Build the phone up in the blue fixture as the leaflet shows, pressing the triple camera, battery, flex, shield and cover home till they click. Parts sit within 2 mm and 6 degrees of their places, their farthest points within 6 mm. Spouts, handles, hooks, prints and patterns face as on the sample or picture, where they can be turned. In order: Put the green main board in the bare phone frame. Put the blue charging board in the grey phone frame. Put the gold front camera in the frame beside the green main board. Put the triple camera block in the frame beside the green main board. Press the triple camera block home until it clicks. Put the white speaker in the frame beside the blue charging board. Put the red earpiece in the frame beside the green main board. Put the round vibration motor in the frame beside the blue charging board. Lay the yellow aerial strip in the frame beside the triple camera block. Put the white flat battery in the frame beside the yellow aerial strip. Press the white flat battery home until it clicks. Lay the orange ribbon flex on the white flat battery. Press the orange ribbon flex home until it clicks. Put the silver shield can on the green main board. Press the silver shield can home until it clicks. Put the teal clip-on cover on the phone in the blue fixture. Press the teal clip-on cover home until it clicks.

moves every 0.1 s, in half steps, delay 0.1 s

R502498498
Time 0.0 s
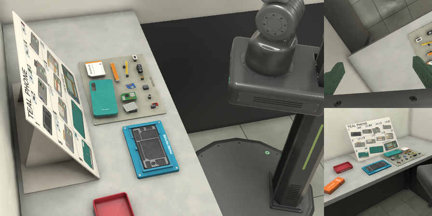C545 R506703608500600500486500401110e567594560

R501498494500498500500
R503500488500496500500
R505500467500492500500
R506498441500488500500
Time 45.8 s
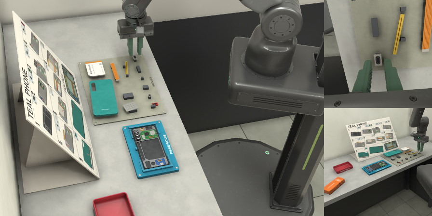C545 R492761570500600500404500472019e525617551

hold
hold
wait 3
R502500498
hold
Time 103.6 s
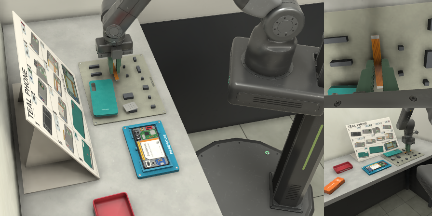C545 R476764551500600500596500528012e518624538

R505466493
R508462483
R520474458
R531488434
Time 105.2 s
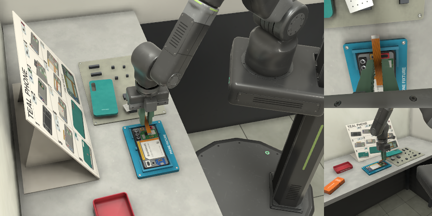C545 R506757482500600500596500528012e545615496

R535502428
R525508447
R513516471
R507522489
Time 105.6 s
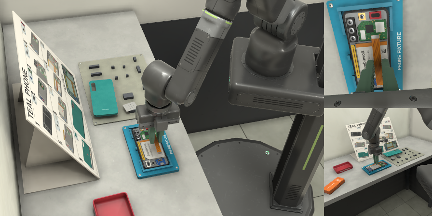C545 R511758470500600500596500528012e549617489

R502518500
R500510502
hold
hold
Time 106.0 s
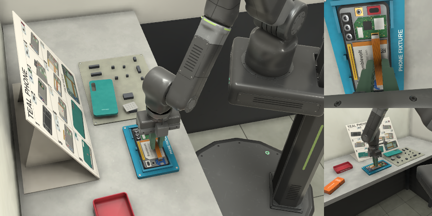C545 R511762469500600500596500528012e548620487

hold
hold
hold
R500498504
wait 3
R500504500
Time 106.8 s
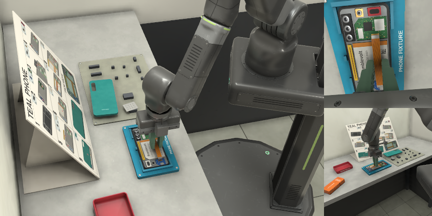C545 R511762470500600500596500528012e548620487

R500508500
R500508502
R502506502
R502504502
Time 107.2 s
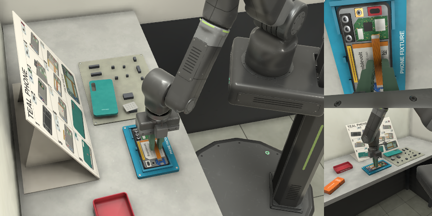C545 R511764470500600500596500528012e547621486

hold
hold
R500500502500500500504
hold
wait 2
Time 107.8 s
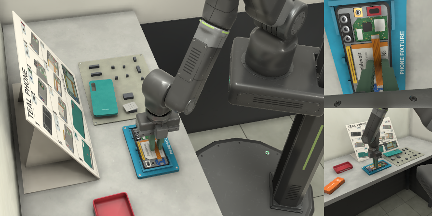C545 R511764470500600500596500528012e547621486

hold
hold
hold
R500494500
R500490500
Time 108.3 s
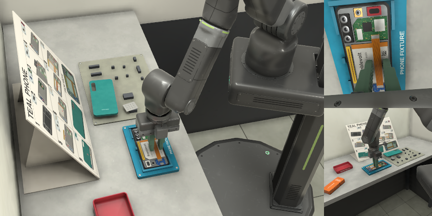C545 R511764470500600500596500528016e547621486

R502490502
R502492502
hold
R500496502
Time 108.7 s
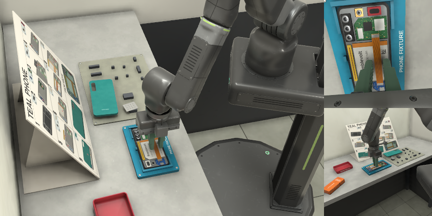C545 R511762470500600500596500528016e548620486

hold
hold
R502500502500500500484
hold
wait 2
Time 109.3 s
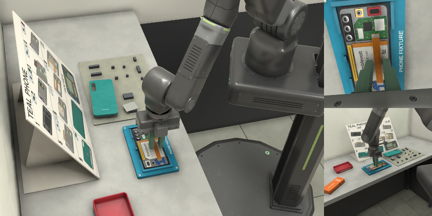C545 R511762470500600500596500528016e548620487

hold
hold
hold
R500504500
R500508502
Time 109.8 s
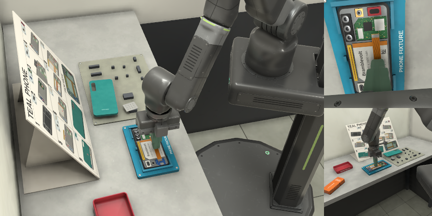C545 R511762470500600500596500528000e548620487

R500512502
R502514502
R502520502
R502526502
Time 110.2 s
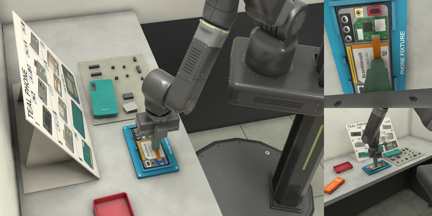C545 R511764470499600500596501528000e547621485

R502532502
R502536502
hold
R502534502
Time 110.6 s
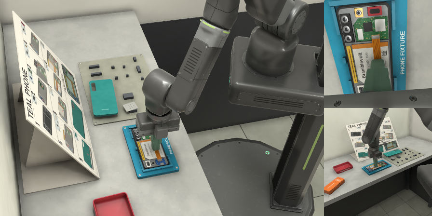C545 R511764470499600500596501528000e546622485

R502526502
R502516502
R502508502
R502504502
R502502502
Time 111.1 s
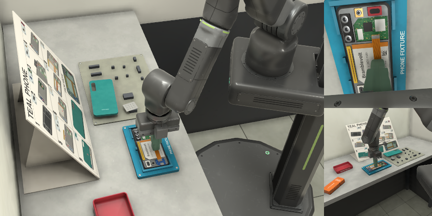C545 R511764470500600500596500528000e547621486

hold
hold
R502492502500500498540
R500482504500498498540
R497470510500496500540
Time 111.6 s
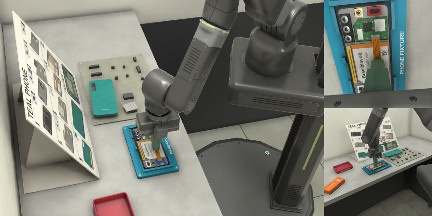C545 R511763470501600500596499528000e547620487

R492468521500496500540
R482478540500494500540
R472492559500492500500
R467500574500490500500
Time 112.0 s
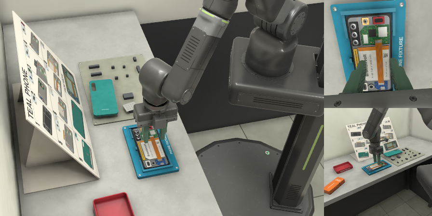C545 R508757476501600500595499532045e546616493

R464500578500490502500
R462498580500490502500
R462498580500490500500
R464500580500492500500
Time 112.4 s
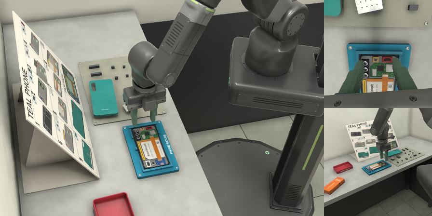C545 R499757493500600500592500539045e539616503

R466500576500492502500
R470500563500490502500
R479502548500492500500
R489508527502496500500
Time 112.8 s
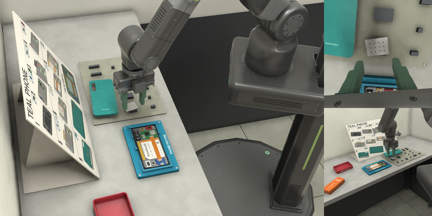C545 R492758508500600499589500546045e533616512

R497514510
R500514502500498502500
R502508502
hold
